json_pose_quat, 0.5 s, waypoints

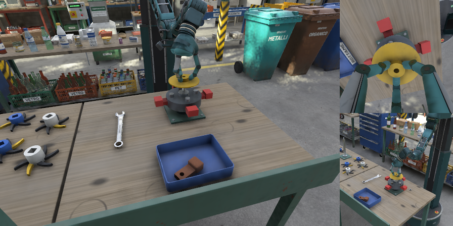R 575 185 169, -1 -1 -100, -86 50 0, 31, tips 0 -24 152, 20 12 152, -21 12 152. Base. Camera 1281 190 478, -82 -8 -57, -7 100 -3
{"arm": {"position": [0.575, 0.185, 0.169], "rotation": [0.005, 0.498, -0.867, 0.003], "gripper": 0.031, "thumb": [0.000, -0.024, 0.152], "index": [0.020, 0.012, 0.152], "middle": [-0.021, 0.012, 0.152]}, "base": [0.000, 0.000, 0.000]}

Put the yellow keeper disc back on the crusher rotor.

{"arm": {"position": [0.575, 0.185, 0.163], "rotation": [-0.002, 0.500, -0.866, 0.002], "gripper": 0.016, "thumb": [0.000, 0.003, 0.138], "index": [-0.014, -0.008, 0.128], "middle": [0.011, -0.007, 0.130]}}
